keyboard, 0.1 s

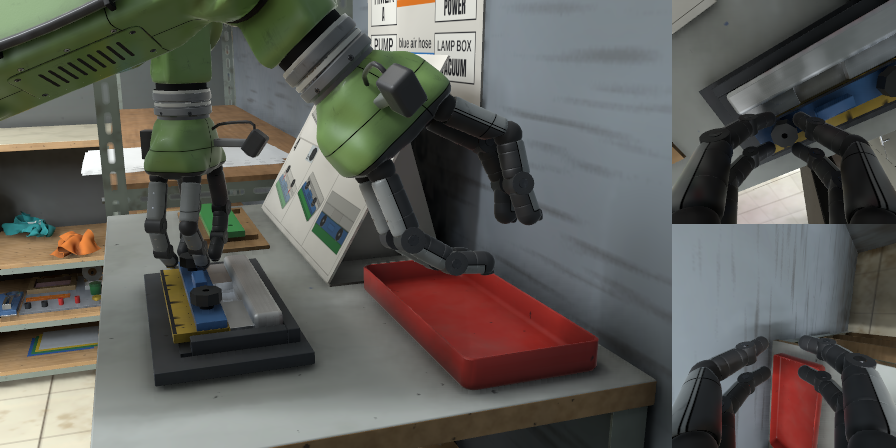R 106 133 488, 68 73 -2, -70 65 -29, 30, tips 18 -23 147, 18 23 147, -18 23 147, -18 -23 147. L -162 225 758, 0 100 0, -22 0 -98, 17, tips 18 16 147, 18 -17 147, -18 -17 146, -18 17 146. Base. Camera 1155, 0 25 97, 100 2 0

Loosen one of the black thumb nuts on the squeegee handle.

L> x1
